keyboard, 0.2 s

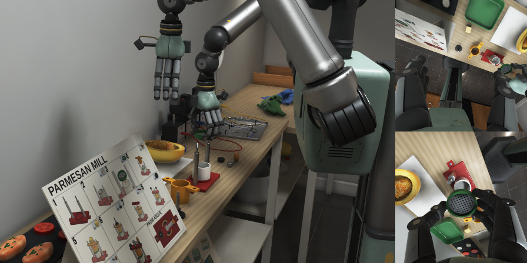R 44 522 1634, 1 100 0, 69 -1 -72, 54, tips 0 -35 145, 23 30 147, 0 37 147, -23 28 146. L -62 321 1388, 0 100 0, 7 0 100, 126, tips 0 76 145, 23 -74 147, 0 -74 147, -23 -74 147. Base. Camera 697, 1 30 95, 100 -5 0

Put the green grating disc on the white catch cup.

R> a1 f34 s5 x15
